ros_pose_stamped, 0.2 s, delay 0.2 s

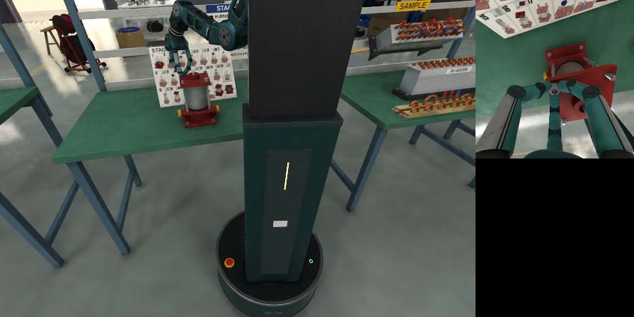R 418 380 992, -2 -3 -100, -52 -86 3, 13, tips 0 -15 153, 13 7 152, -13 7 153. Base. Camera -659 124 1328, 79 2 -62, 0 -100 -3
pose: {position: {x: 0.4178, y: 0.3803, z: 0.9917}, orientation: {x: 0.963, y: -0.268, z: -0.006, w: 0.016}}
gripper: {position: 0.0131}
thumb: {thumb_x: 0.0000, thumb_y: -0.0152, thumb_z: 0.1527}
index: {index_x: 0.0126, index_y: 0.0073, index_z: 0.1522}
middle: {middle_x: -0.0129, middle_y: 0.0074, middle_z: 0.1533}
base: {forward: 0.0000, left: 0.0000, turn_left: 0.000}

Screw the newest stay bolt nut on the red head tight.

pose: {position: {x: 0.4180, y: 0.3805, z: 0.9919}, orientation: {x: 0.987, y: -0.160, z: -0.003, w: 0.017}}
gripper: {position: 0.0190}
thumb: {thumb_x: 0.0000, thumb_y: -0.0183, thumb_z: 0.1529}
index: {index_x: 0.0155, index_y: 0.0088, index_z: 0.1524}
middle: {middle_x: -0.0161, middle_y: 0.0092, middle_z: 0.1535}
